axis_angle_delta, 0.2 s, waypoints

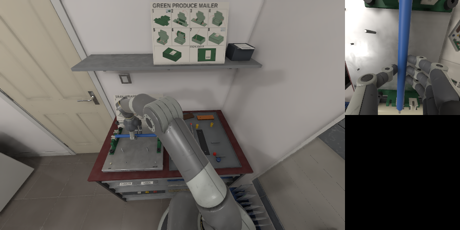R 510 489 114, 0 0 -100, 99 13 0, 19, tips 0 -23 175, 30 19 177, 0 19 178, -30 19 177. Base. Camera 22 165 816, 72 7 -69, 10 -99 0

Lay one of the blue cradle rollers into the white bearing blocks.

position: 0.0 0.0 0.0; rotation: 0.60 -0.09 -0.79 0.1; gripper: 0.4; thumb: 0.0 1.8 -0.7; index: 0.0 -0.8 -0.3; middle: 0.0 -0.9 -0.3; ring: 0.0 -0.7 -0.2
base: 0.0 0.0 0.0
